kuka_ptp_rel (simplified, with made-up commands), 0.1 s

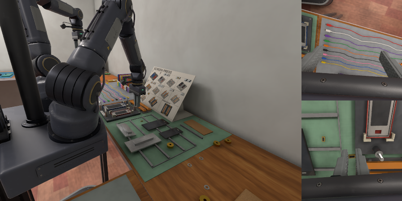R joints -40 55 -19 96 -3 41 37, 449 2 79, 0 -1 -100, 11 99 -1, 13. L joints 15 -1 -17 85 -17 85 -32, 321 482 365, 0 0 -100, 0 100 0, 110. Torso joints 562. Base. Camera -60 -624 408, 66 66 -35, 72 -69 4

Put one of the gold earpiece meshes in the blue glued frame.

R: PTP_REL {A1 -2.23, A2 1.80, A3 0.27, A4 -2.90, A5 0.74, A6 1.47, A7 2.74}
R: GRIP(11.0)
